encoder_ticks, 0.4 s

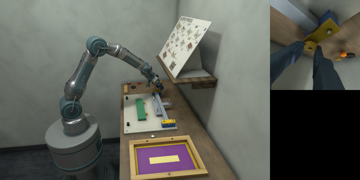R joints -23 28 102 26 16 -27, 654 290 880, 49 33 -80, -47 88 8, 27. Torso joints 23. Base. Camera 404 -854 1491, 4 88 -48, 100 -7 -6
1792,2366,3203,2342,2227,1745,27,23,0,0,2048

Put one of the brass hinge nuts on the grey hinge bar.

1792,2367,3202,2341,2228,1746,39,23,0,0,2048
